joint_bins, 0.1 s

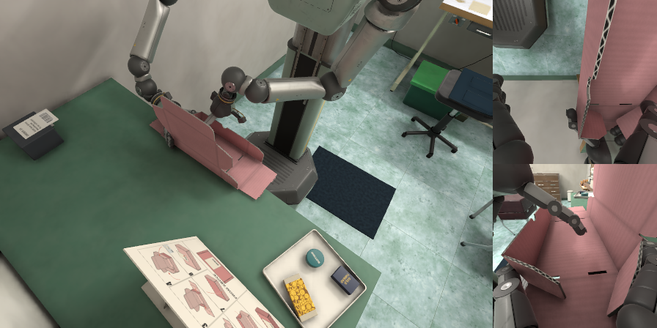R joints 35 48 -70 69 -40 51 99, 471 -156 810, 3 96 -27, 100 -2 7, 126, tips 0 -89 136, 23 87 138, 0 85 140, -23 83 141. L joints -1 -8 -34 101 -34 -90 -113, 384 -109 805, 14 -24 -96, 99 2 14, 126, tips 0 102 126, 23 -100 130, 0 -102 129, -23 -102 129. Torso joints 796. Base. Camera 867 364 1577, -46 -30 -84, -63 78 7

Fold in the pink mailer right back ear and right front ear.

128 128 128 128 128 128 128 255 128 128 128 128 128 128 128 128 128 128 128 128 129 130 126 130 128 129 130 255 128 126 129 128 132 131 128 130 129 128 130 129 128 128 128 128
